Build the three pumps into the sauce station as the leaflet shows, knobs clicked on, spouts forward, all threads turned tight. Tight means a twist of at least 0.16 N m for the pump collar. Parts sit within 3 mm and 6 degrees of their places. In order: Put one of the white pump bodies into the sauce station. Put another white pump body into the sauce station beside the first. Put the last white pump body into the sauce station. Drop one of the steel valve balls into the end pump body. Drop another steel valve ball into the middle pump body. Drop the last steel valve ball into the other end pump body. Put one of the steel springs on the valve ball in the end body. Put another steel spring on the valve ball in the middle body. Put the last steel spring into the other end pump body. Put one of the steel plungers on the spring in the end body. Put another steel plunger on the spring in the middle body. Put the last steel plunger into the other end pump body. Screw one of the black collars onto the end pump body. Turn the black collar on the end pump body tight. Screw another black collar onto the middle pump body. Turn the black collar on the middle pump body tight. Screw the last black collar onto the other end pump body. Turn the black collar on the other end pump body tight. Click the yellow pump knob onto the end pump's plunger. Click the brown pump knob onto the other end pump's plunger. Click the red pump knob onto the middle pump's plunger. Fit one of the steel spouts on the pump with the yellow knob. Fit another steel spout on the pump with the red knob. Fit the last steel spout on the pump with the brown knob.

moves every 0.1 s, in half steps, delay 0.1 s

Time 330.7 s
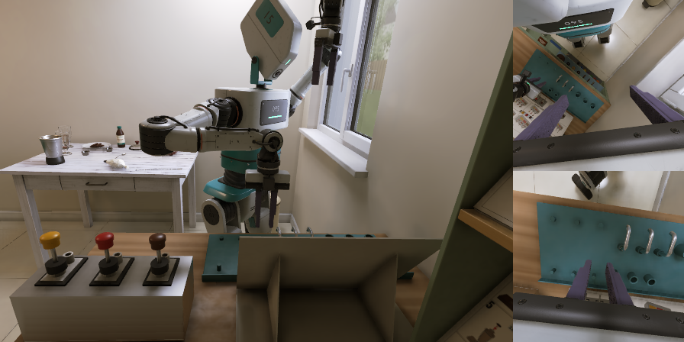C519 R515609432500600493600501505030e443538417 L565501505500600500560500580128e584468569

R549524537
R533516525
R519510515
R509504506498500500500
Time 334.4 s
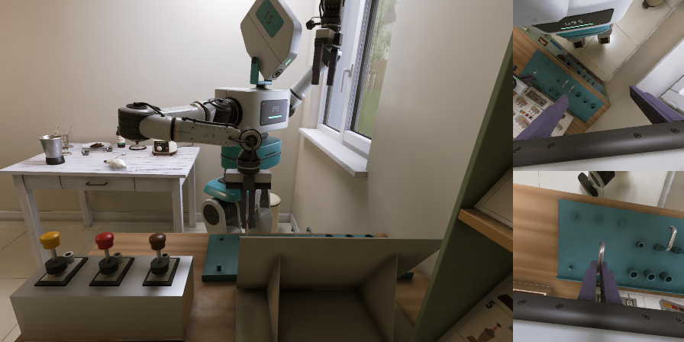C519 R497605425501600494600499505008e424531427 L565501505500600500560500580128e585469569

R409472453502500500500e431468572
R409472453502500500500
R408470455
R406470454501500502500
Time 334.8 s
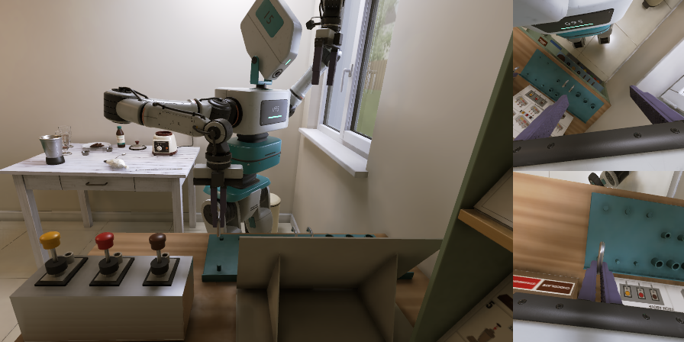C519 R476599415501600495600499504008e407522443 L565501505500600500560500580128e585468569

R406470454e468486556
R408470455501502502500e474494547
R408472455e480496540
R407472452502500500500
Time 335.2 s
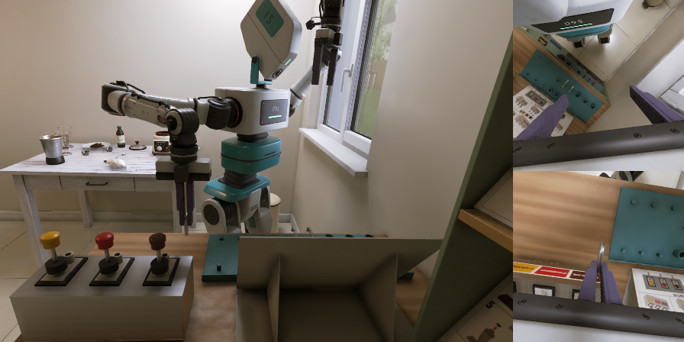C519 R456592405501600496600500504008e400519456 L565501506500600500560500580128e585468569

R407470452
R408470455
R408470455
R408470455501502502500
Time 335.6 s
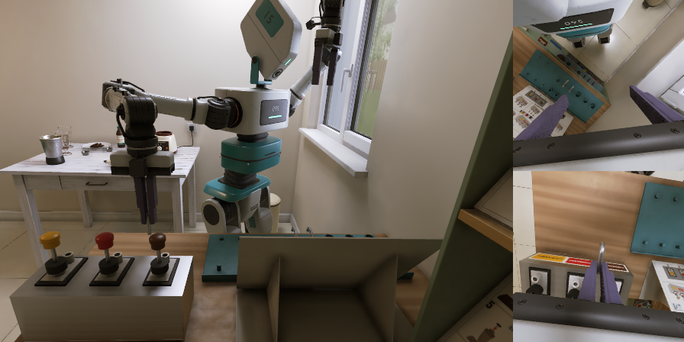C519 R436586395501600498600499504008e397518461 L565501505500600500560500580128e585468569

R408470455e505500487
R409472453e507504481
R407474452500500502500e510502476
R409480453e514504468
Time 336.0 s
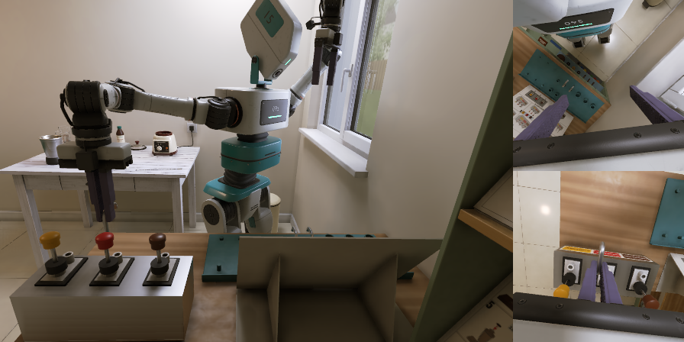C519 R416580385501600499600499503008e398518460 L565501505500600500560500580128e585468569

R417494459501500502500e517506463
R445522472e513506474
R475544486
R493542494
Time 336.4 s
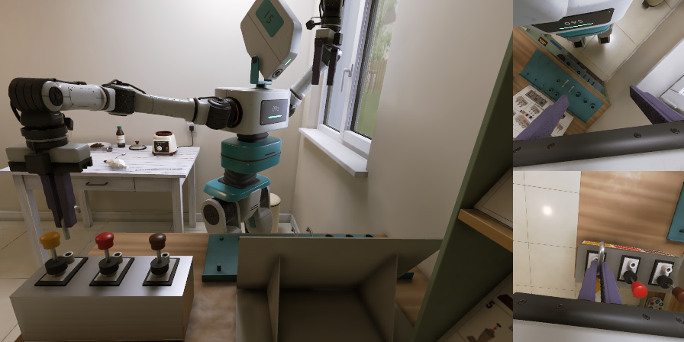C519 R401581378501600500600499503008e401519453 L565501505500600500560500580128e585468569

R500528498
hold
R500504500
hold
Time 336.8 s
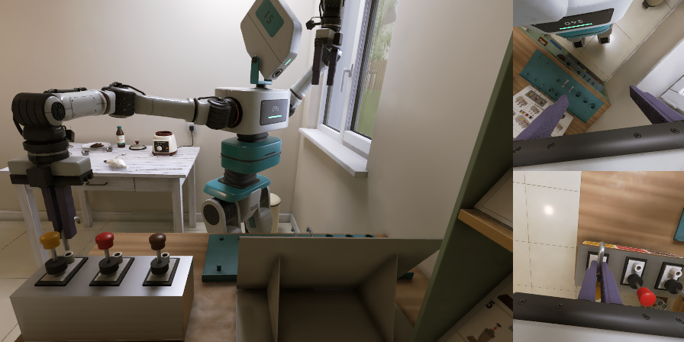C519 R401586377500600500600500503008e401520453 L565501505500600500560500580128e585468569

hold
R500508500
R500516500
R500518500
R500516500
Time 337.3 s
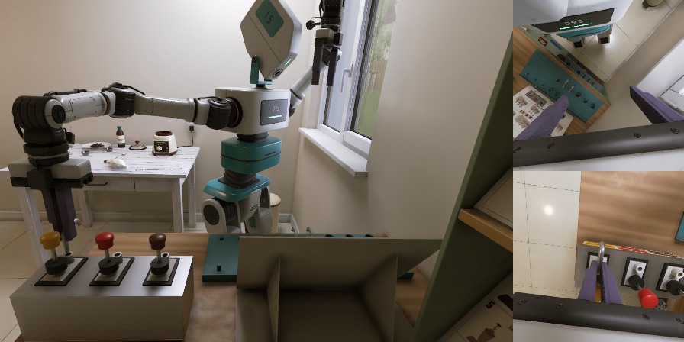C519 R400588377500600500600500503008e401521453 L565501505500600500560500580128e585468569

R500518498
R500520498
R500520498
R501516496
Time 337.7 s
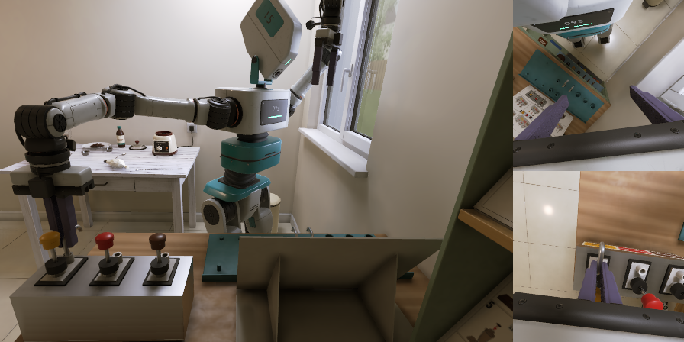C519 R400592377500600500600500503008e401521452 L565501505500600500560500580128e585468569

R500510498
hold
R500502498
hold
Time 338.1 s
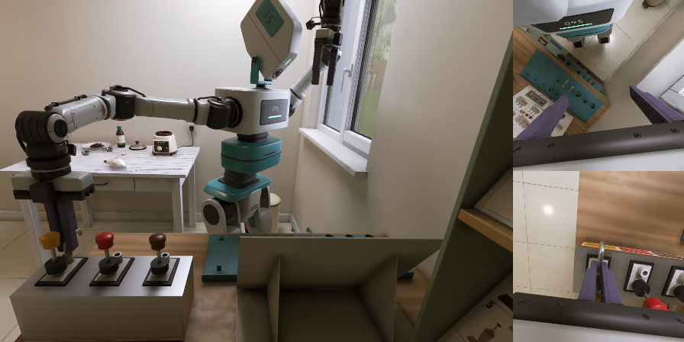C519 R400594377500600500600500503008e401522452 L565501506500600500560500580128e585468569

R500502498500500500521
hold
hold
hold
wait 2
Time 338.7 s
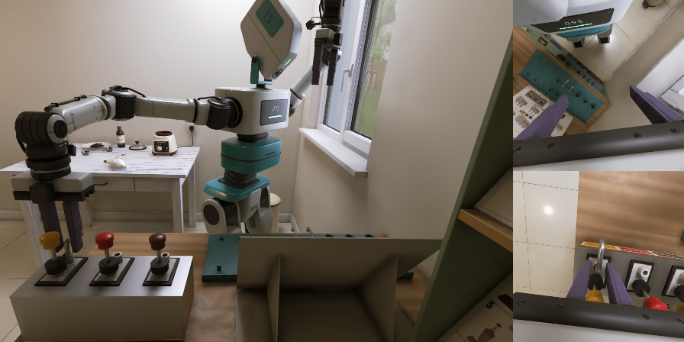C519 R400594377500600500600500503029e401522452 L565501505500600500560500580128e585468569

hold
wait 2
R500482500
R500460500
R502434500
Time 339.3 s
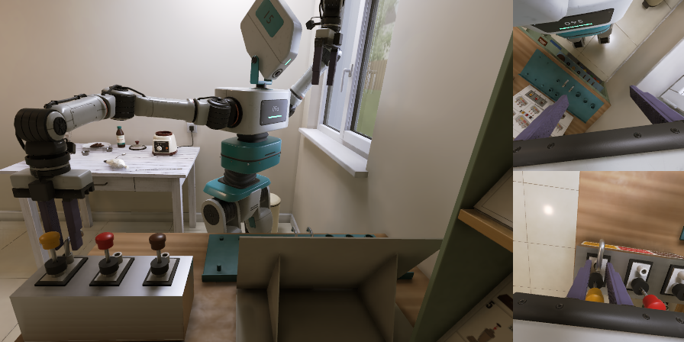C519 R400592377500600500600500503029e401522452 L565501505500600500560500580128e585468569

R507418504
R535430517
R567458531500500500500
R585492539498500500500
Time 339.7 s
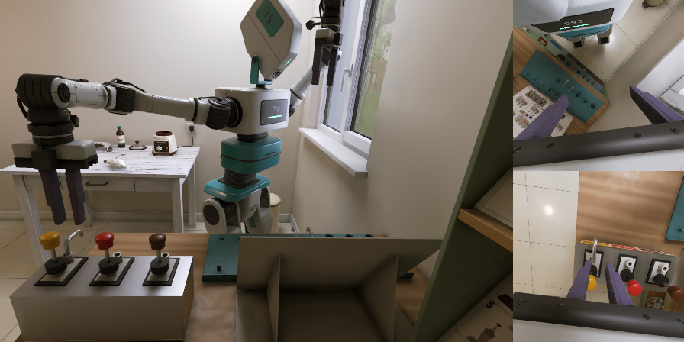C519 R406577379500600499600500503029e401518453 L565501505500600500560500580128e585468569

R592518543498500500500
R596528544
R596530544500498498500
R596530544e497508503
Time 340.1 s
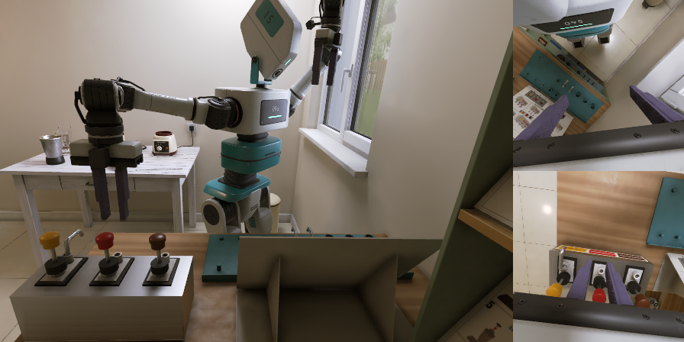C519 R425580388499600498600501503029e398517459 L565501505500600500560500580128e585468569

R598530547500500498500e499512498
R598530545499500498500
R596530544
R596530544
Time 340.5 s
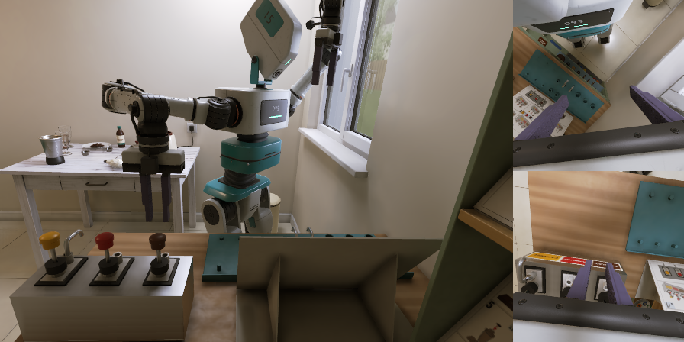C519 R446586398499600496600501504029e398518459 L565501505500600500560500580128e585468569

R596530544500498498500
R596528544
R594528544499500498500
R594528544e537522443
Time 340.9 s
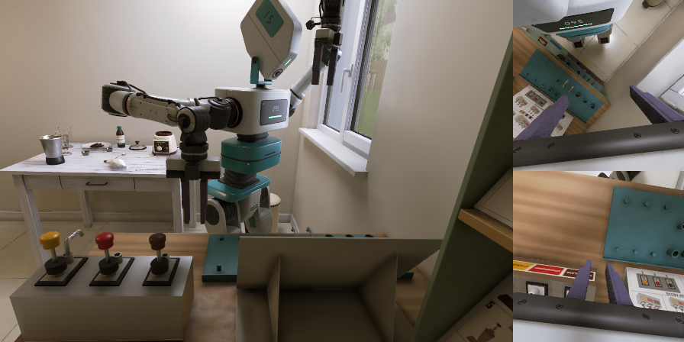C519 R467593408500600496600500504029e402519451 L565501505500600500560500580128e585468569

R594528544e545532435
R595528542498498500500
R595528542
R594530544
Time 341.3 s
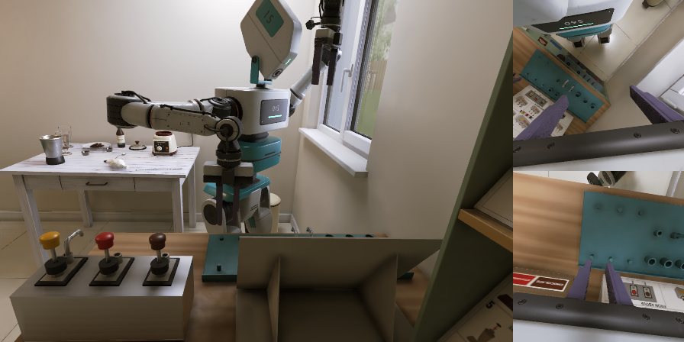C519 R488599417500600494600501505029e412525437 L564501505500600500560500580128e585468569

R594528544
R594528544499500498500
R594528544
R594528544498500500500
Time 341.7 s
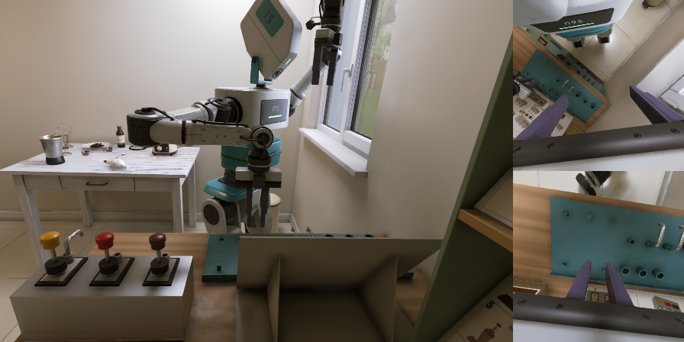C519 R508605427500600494600500505029e431533422 L565501505500600500560500580128e585468569

R594528544
R594528544
R589526540499498498500
R574522535
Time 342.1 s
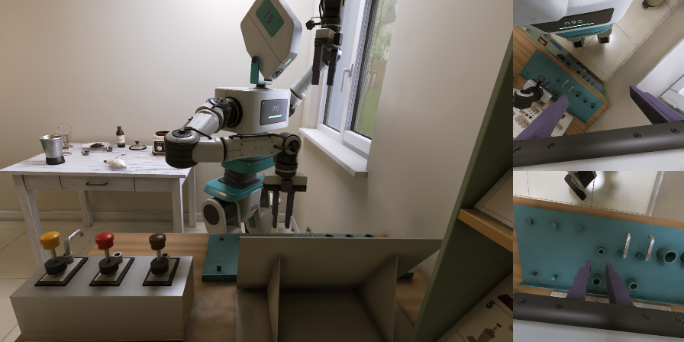C519 R529611436499600493600501505029e456544415 L565501505500600500560500580128e585468569

R559516527
R539510518
R522506512
R511504505
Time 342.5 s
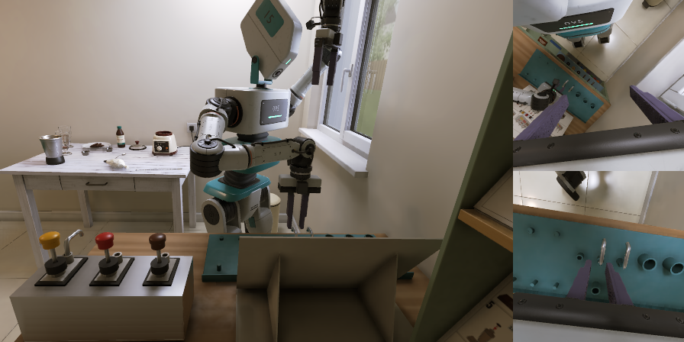C519 R540614442500600492600500505029e471549415 L565501505500600500560500580128e585468569

Re504494499
R500500500
hold
R500502500
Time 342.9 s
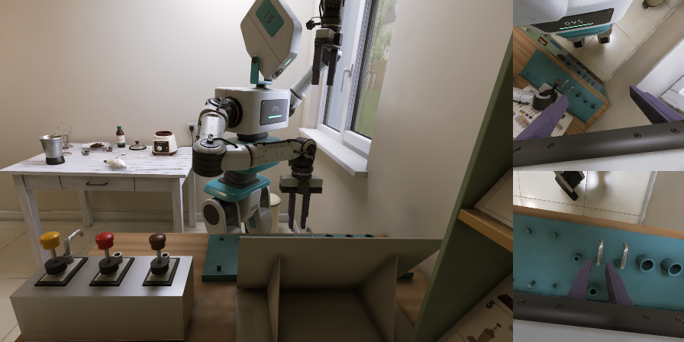C519 R541615442500600492600500505029e473549415 L565501505500600500560500580128e585468569

R500514498
R499530498
R499540498
R499542496
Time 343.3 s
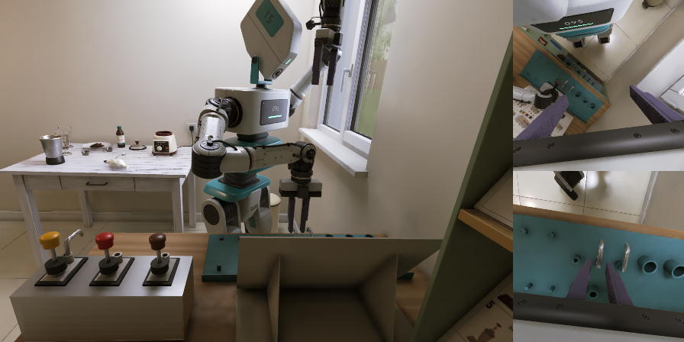C519 R541619442500600493600500505029e472550415 L565501505500600500560500580128e585468569

R501532496498500500500
R500522500
hold
hold
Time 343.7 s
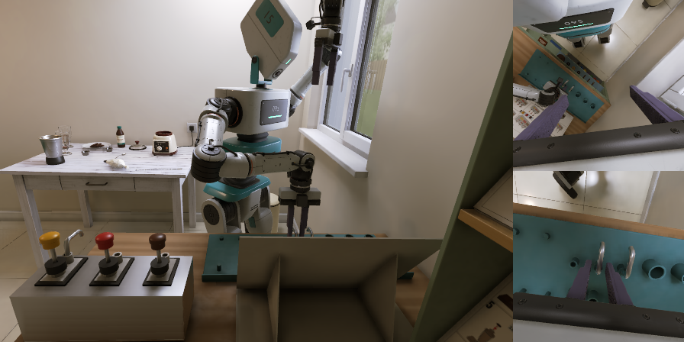C519 R541625441500600492600500506029e472553416 L565501505500600500560500580128e585468569

hold
R500500498500500500471
hold
hold
hold
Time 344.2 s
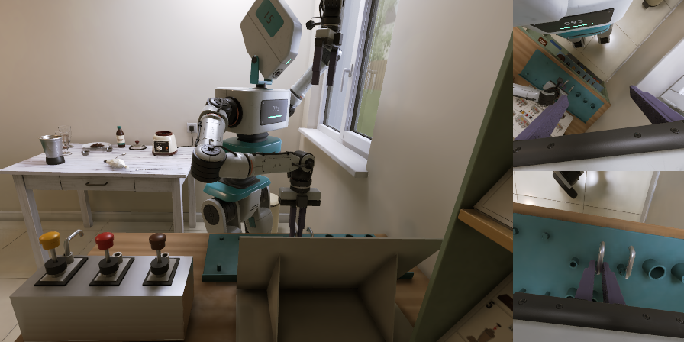C519 R541625441501600492600500506009e472553416 L565501505500600500560500580128e585468569

hold
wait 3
R500482500
R496462499
R482446491
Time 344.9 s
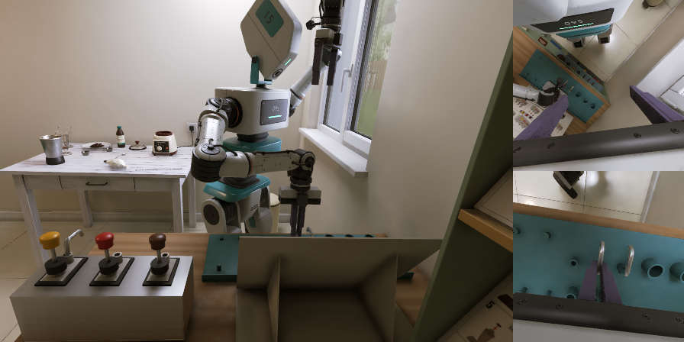C519 R541623441501600492600500506008e472553416 L565501505500600500560500580128e585468569

R462442478
R440450467502500500500
R420462456
R409468451504502501500
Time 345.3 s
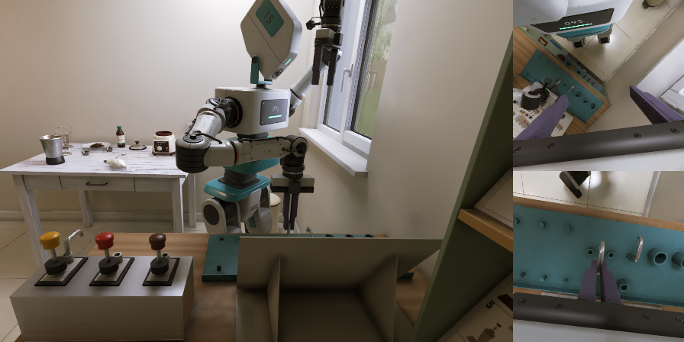C519 R531612435501600492600499506008e463547415 L565501505500600500560500580128e585468569

R409470451
R411468451
R409468451501500502500
R409468451
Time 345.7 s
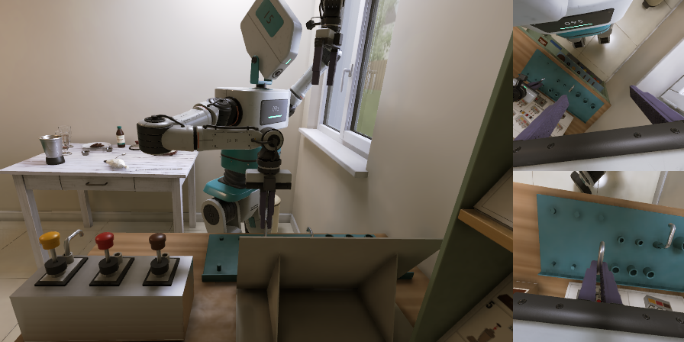C519 R511605425501600494600499505008e439537419 L565501505500600500560500580128e585468569

R409468451
R409468451502502500500
R410468449e432470558
R412468449502500500500
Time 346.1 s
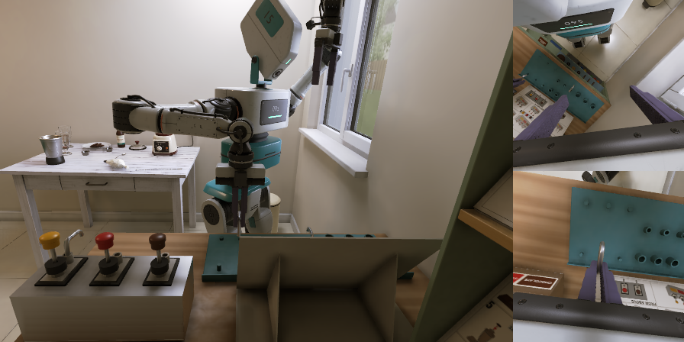C519 R491598414501600495600499504008e419527430 L565501506500600500560500580128e585468569

R409470451501500502500
R409468451501500502500
R409468451
R409468451502502500500e472492540
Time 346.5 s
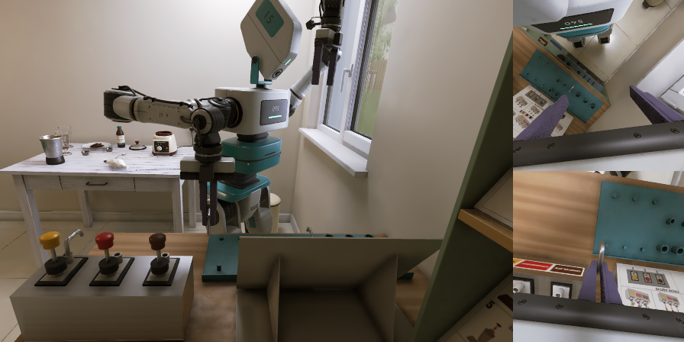C519 R471591403501600497600499504008e408522443 L565501506500600500560500580128e585468569

R409468451e480498530
R410468449
R410468449501500502500
R409468451
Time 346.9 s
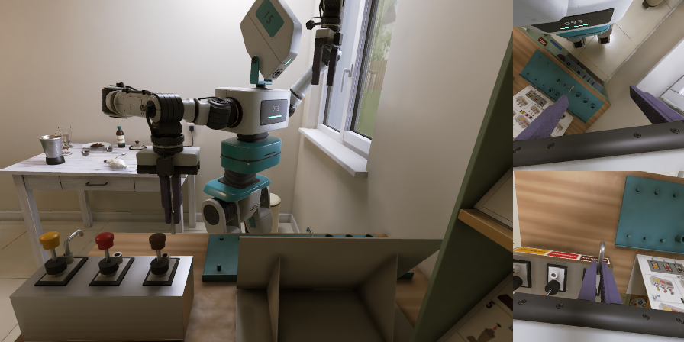C519 R452583392501600498600499503008e403520450 L565501505500600500560500580128e585468569

R411470451
R411478451500500502500
R419490453501502502500
R446520468
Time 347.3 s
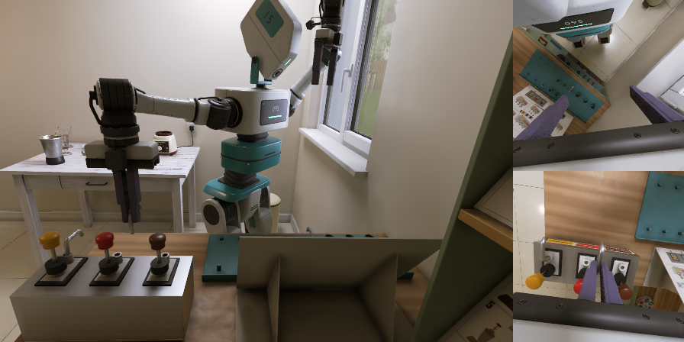C519 R432578382501600500600499503008e402519451 L565501506500600500560500580128e585468569

R475544486
R493542494
R499526498e497510503
R500514500
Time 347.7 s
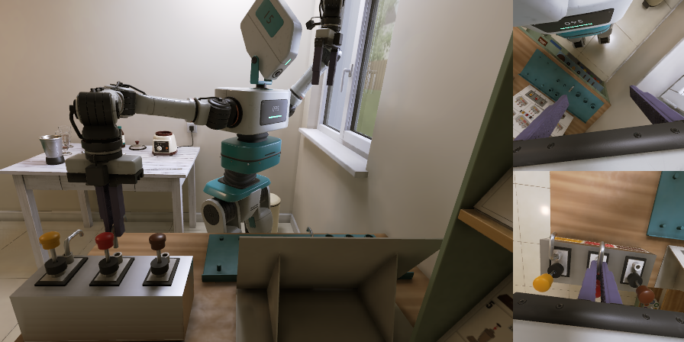C519 R427585378500600500600500503008e403520450 L565501506500600500560500580128e585468569

hold
hold
hold
R500508500
R500516500
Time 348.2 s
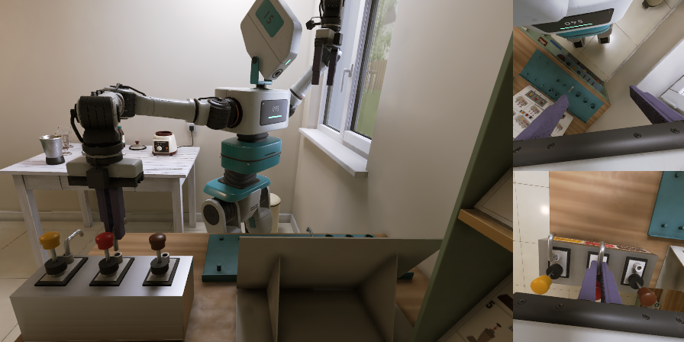C519 R427586378500600500600500503008e403521450 L565501506500600500560500580128e585468569

R502518500500498500500
R502516500
R500518498
R499522496
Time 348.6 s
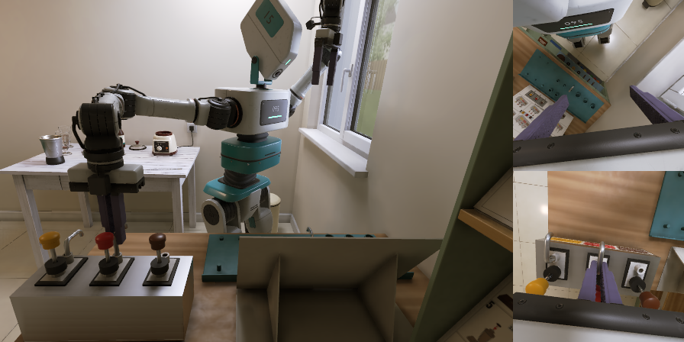C519 R427590379500600500600500503008e403521450 L565501505500600500560500580128e585468569

R499520498
R500516498
R500510498
hold
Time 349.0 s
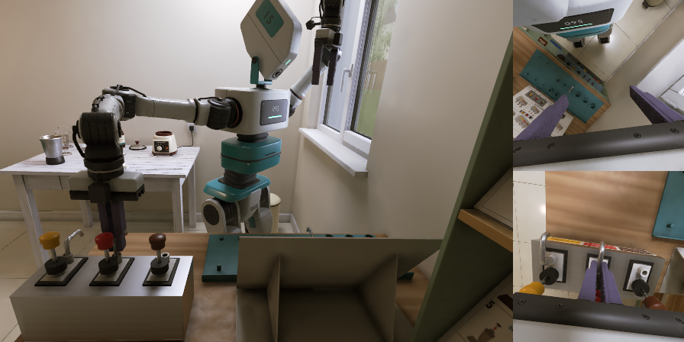C519 R427594378500600500600500503008e403521449 L565501505500600500560500580128e585468569

hold
hold
R500502498500500500521
hold
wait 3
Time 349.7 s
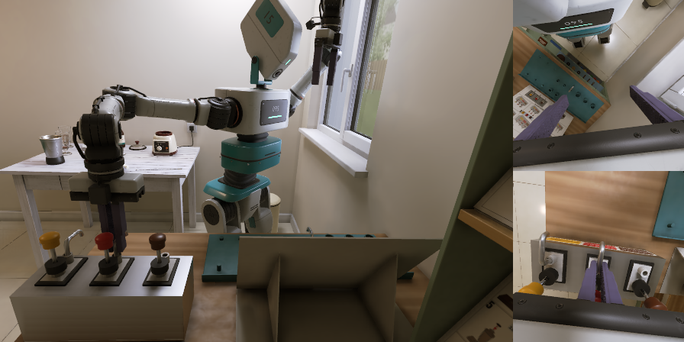C519 R427594378500600500600500503019e403521449 L565501506500600500560500580128e585468569

hold
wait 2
R500482500
R500460500
R500432502
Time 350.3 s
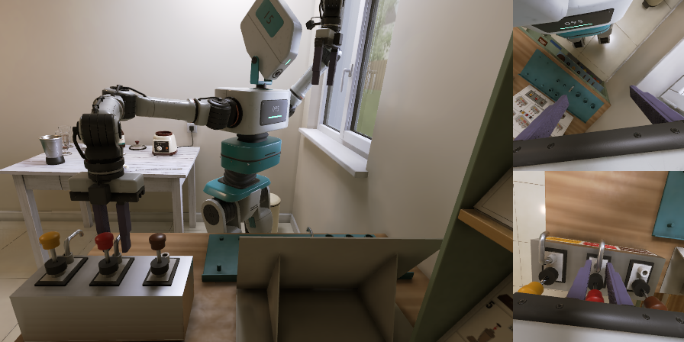C519 R427593378500600500600500503029e403521449 L565501505500600500560500580128e585468569

R507418506
R536432519
R566462533500500500500
R585494541498500500500
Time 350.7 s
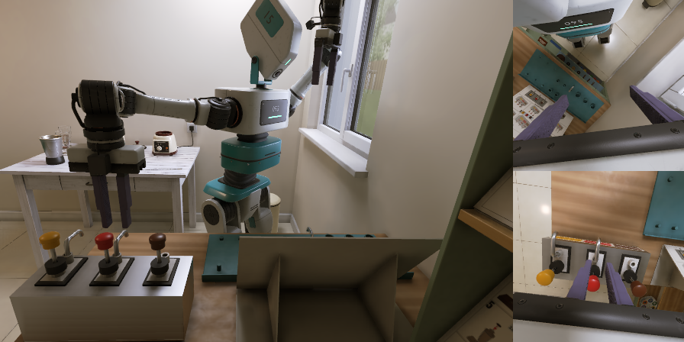C519 R430578380500600500600500503029e403520449 L565501506500600500560500580128e585468569

R592518545e498508501
R593530548e504510491
R593532548500498500500e508508485
R593532548
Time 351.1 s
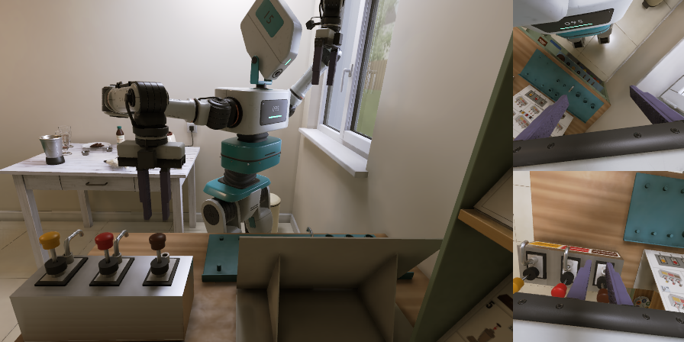C519 R449580389500600498600500503029e403520449 L565501506500600500560500580128e585468569

R594532546499500498500
R593532548
R593530548
R594530546499498498500
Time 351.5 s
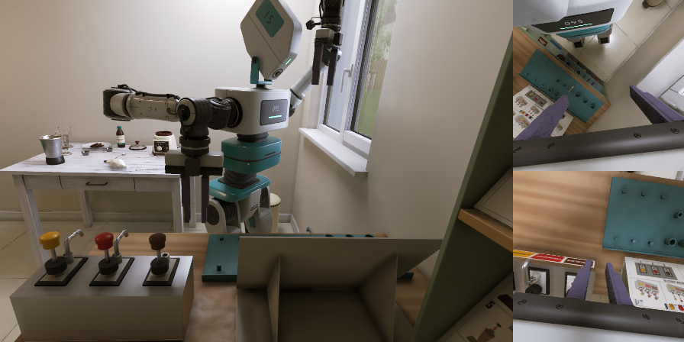C519 R469587400499600497600501504029e407522443 L565501506500600500560500580128e585468569

R594530546
R591530547
R591530547498500500500
R593530548
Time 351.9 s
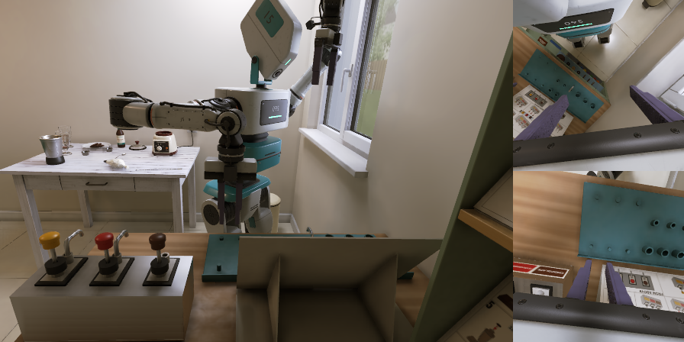C519 R490593410500600496600500504029e417526432 L565501506500600500560500580128e585468569

R594530546
R592530545
R591530547499500498500e590538460
R593530548e601536467
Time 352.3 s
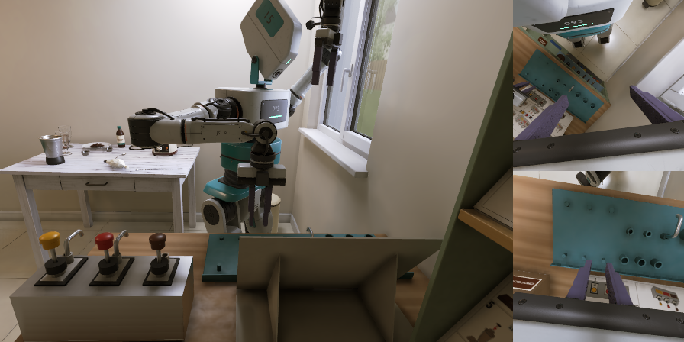C519 R510600420500600495600501504029e435535420 L565501505500600500560500580128e585468569

R593530548498498500500e603538474
R593530548e607536483
R591530547
R592530545499500498500
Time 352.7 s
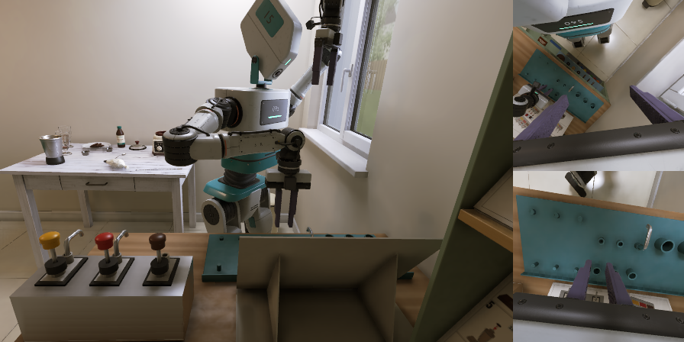C519 R530607430499600494600501505029e458543414 L565501505500600500560500580128e585468569

R588530544
R573524538499498498500
R557518528
R539512518499500498500
